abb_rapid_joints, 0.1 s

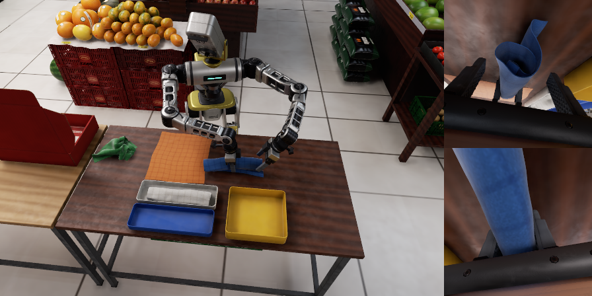R joints 83 7 -91 70 -94 78 -12, 499 38 28, 3 14 -99, -96 26 1, 36. L joints 89 38 -96 67 -55 76 98, 532 155 83, -13 -53 -84, 96 -26 2, 90. Torso joints 339. Base. Camera 1439 -166 1159, -68 11 -72, 15 99 0
T_ROB_R: MoveAbsJ [83.4,7.1,-91.3,70.2,-93.5,77.6,-11.7], vmax, fine, tool0;
T_ROB_R: g_MoveTo 36.0;
T_ROB_L: MoveAbsJ [89.3,37.5,-96.1,66.8,-55.2,76.2,97.7], vmax, fine, tool0;
T_ROB_L: g_MoveTo 90.2;
Set_torso [339.1];
Set_base [0.0,0.0,0.0];

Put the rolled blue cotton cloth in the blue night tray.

T_ROB_R: MoveAbsJ [84.8,5.2,-91.6,67.9,-92.3,80.8,-12.5], vmax, fine, tool0;
T_ROB_R: g_MoveTo 26.0;
T_ROB_L: MoveAbsJ [88.2,38.3,-94.7,61.9,-53.1,79.6,92.8], vmax, fine, tool0;
Set_base [0.1,-0.1,0.0];
